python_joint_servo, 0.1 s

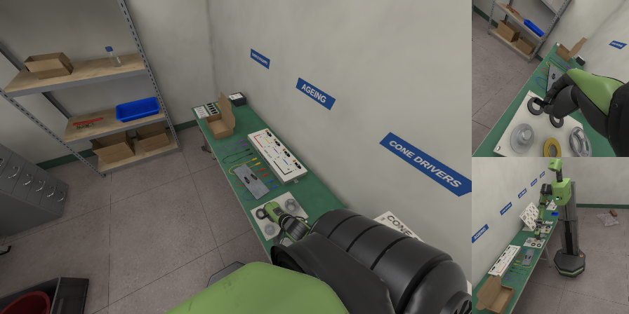R joints -39 27 109 -24 26, 292 -289 93, 17 -4 -98, 99 -1 17, 3, tips 15 37 124, 24 55 125, 6 55 125, -10 42 59. Torso joints 907. Base. Camera 118 -34 857, 57 -28 -77, -44 -90 0
arm.servo_j([-0.678, 0.476, 1.909, -0.426, 0.455])
arm.gripper.move(0.003)
arm.move_thumb(0.015, 0.037, 0.124)
arm.move_index(0.024, 0.055, 0.125)
arm.move_middle(0.006, 0.055, 0.125)
arm.move_ring(-0.010, 0.042, 0.059)
torso.move(0.907)
base.move(0.000, 0.000, 0.000)

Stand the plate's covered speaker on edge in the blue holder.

arm.servo_j([-0.675, 0.475, 1.908, -0.430, 0.454])
arm.gripper.move(0.000)
arm.move_thumb(0.016, 0.043, 0.123)
arm.move_index(0.023, 0.053, 0.124)
arm.move_middle(0.006, 0.052, 0.124)
arm.move_ring(-0.010, 0.041, 0.059)
base.move(-0.046, 0.000, 0.000)
